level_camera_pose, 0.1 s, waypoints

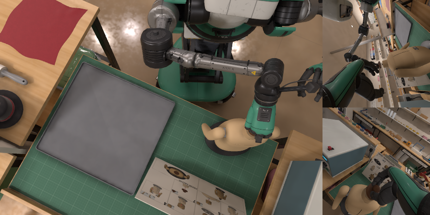R 311 813 102, 17 98 -5, -16 -2 -99, 17, tips 15 29 124, 24 58 125, 6 64 125, -10 43 56, -22 42 51. L 500 854 217, -29 28 -92, 94 26 -21, 46, tips 15 -17 125, 24 -77 126, 6 -78 125, -10 -40 66, -21 -39 60. Base. Camera 1187, 0 98 20, 100 0 0
R578703276517598495484498401017t500500500i500500500m500500500r500500500l500500500 L625713304471528408594526479046t500500500i500500500m500500500r500500500l500500500 B500500500

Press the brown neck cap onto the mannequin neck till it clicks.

R578703275517598494482498402002t500510497i499499499m500493497r501499500l501499501 Lm500501500r500500499l500500499
